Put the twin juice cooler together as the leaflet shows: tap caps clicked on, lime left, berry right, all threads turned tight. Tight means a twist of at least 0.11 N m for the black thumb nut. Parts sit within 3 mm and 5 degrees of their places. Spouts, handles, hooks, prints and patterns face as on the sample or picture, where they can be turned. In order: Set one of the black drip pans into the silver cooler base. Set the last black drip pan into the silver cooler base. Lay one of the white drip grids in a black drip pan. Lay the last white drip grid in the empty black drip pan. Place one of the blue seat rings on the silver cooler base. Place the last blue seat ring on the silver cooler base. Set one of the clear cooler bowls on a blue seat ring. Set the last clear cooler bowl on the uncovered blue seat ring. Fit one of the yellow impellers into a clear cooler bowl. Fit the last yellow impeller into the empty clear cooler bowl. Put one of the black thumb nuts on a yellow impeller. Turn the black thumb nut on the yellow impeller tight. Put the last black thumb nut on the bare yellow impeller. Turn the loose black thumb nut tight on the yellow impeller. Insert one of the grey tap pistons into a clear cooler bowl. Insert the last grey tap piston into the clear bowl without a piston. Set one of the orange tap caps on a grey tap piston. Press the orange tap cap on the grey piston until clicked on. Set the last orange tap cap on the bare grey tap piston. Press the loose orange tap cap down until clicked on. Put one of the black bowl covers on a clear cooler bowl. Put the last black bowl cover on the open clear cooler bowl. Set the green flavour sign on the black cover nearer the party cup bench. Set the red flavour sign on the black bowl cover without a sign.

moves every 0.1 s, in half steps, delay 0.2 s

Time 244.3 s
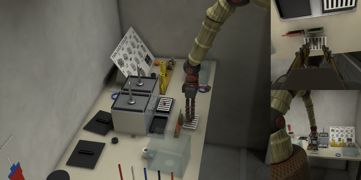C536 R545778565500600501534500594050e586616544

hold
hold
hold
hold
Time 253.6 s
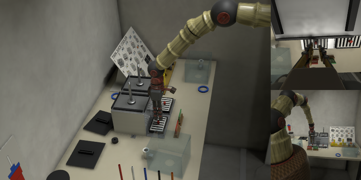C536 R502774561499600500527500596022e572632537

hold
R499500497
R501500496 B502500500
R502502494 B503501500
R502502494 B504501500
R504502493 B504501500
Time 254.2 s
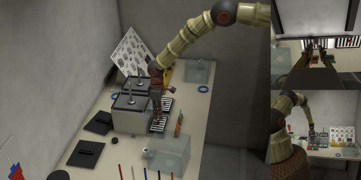C536 R502774561499600500527500596022e572632537

R505502491 B505501500
R505504489 B507501500
R505504489 B508501500
R507506490 B508501500
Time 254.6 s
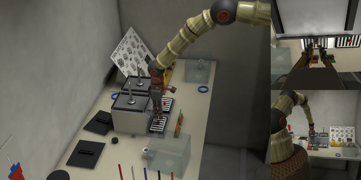C536 R503773561499600500527500596022e571631537

R510506488 B508502500
R511502485 B509502500
R511500485 B510501500
R514504483 B511501500
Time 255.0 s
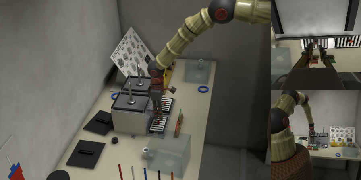C536 R502774561499600500527500596022e568630539

R515504486 B512502500
R516502484 B513503500
R517502480 B514503500
R517502480 B514502500
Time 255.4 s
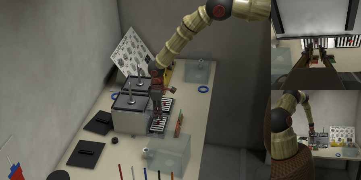C536 R503773561499600500527500596022e566627540

R519504479 B514502500
R519502479 B515503500
R519502479 B516503500
R519504479 B516503500
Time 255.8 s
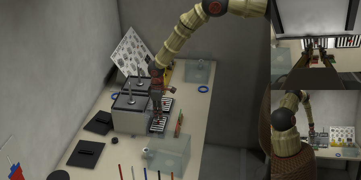C536 R503774561499600500527500596022e563624543

R524500478 B516503500
R530494478 B516503500
R536488478 B516503500
R539488477 B517503500
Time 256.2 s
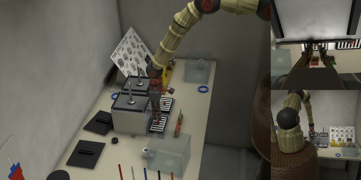C536 R500775561500600500527500596022e559620545

R534490477 B517503499
R526496477 B517503499
R524500476 B517504500
R524500476 B517504500
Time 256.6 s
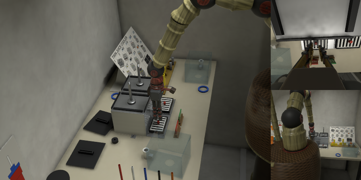C536 R502774561499600500527500596022e557615548

R524496476 B516503500
R529496475 B516503500
R528494477500500500500 B516503500
R526496479 B515503500
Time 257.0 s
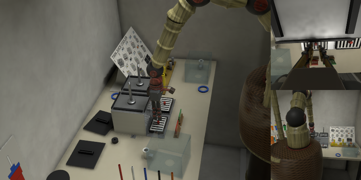C536 R501774561499600500527500596022e553613550

R521498479 B515503500
R521496479 B514503499
R522496482 B514502499
R524496482 B513502500
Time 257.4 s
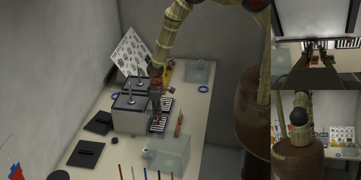C536 R502774561500600500527500596022e549611552

R522496482 B512503500
R518496483 B512503500
R518498483 B511502500
R517498486 B510502500
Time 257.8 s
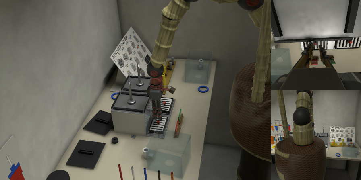C536 R502774562499600500527500596022e546609554

R516496488 B509502500
R514496488 B509501500
R514496488 B508501500
R513496492 B507501500
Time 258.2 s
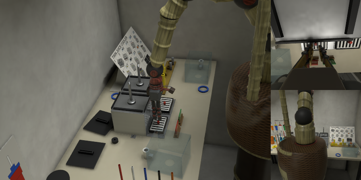C536 R501774562500600500527500596022e543608556

R511496493 B505501500
R509496492 B504501500
R507496492 B504501500
R506496495
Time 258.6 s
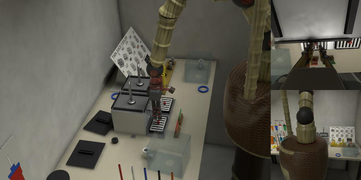C536 R501774562500600500527500596022e542608557

R504498499 B502500500
hold
hold
hold
